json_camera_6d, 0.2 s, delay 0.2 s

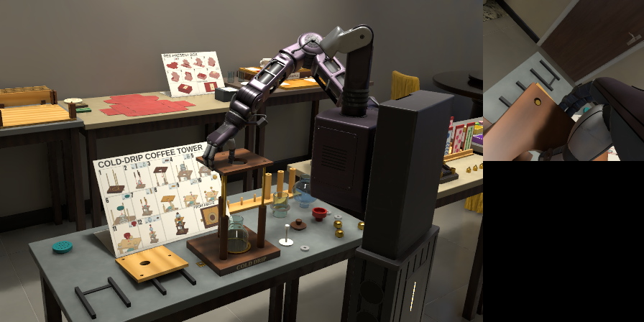R -60 9 1405, -5 92 39, -83 18 -54, 50, tips 13 6 105, 20 68 105, 6 68 105, -8 33 49, -17 32 45. Base. Camera 777, 3 -94 -33
{"arm": {"position": [-0.060, 0.009, 1.405], "rotation": [0.562, 0.353, -0.748, -0.825, 0.180, -0.535], "gripper": 0.050, "thumb": [0.013, 0.006, 0.105], "index": [0.020, 0.068, 0.105], "middle": [0.006, 0.068, 0.105], "ring": [-0.008, 0.033, 0.049], "little": [-0.017, 0.032, 0.045]}, "base": [0.000, 0.000, 0.000]}

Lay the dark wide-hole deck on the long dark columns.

{"arm": {"position": [-0.059, 0.018, 1.408], "rotation": [0.563, 0.354, -0.747, -0.825, 0.183, -0.535], "gripper": 0.035, "thumb": [0.015, 0.040, 0.098], "index": [0.018, 0.051, 0.102], "middle": [0.005, 0.051, 0.101], "ring": [-0.008, 0.033, 0.049], "little": [-0.016, 0.032, 0.045]}, "base": [0.000, 0.000, 0.000]}
